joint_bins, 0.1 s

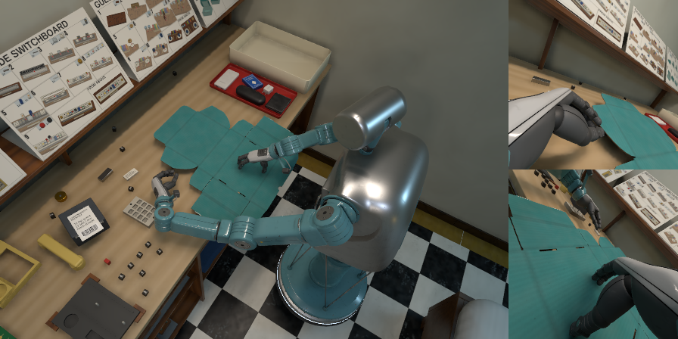R joints 48 15 -60 120 7 -89 42, 476 6 819, 18 1 -98, 89 42 17, 84, tips 15 -3 125, 21 96 125, 4 95 125. L joints 60 14 14 43 73 -70 -7, 701 229 866, 3 -94 -34, -100 -2 -3, 4, tips 15 -37 124, 21 -56 125, 4 -57 126. Torso joints 214. Base. Camera 121 792 2017, 23 -53 -81, -86 -50 8

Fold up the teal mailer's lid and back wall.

125 130 124 131 116 131 130 222 128 128 128 128 128 128 128 128 128 126 126 128 129 127 131 127 11 128 128 128 128 128 128 128 128 128 128 128 128 128
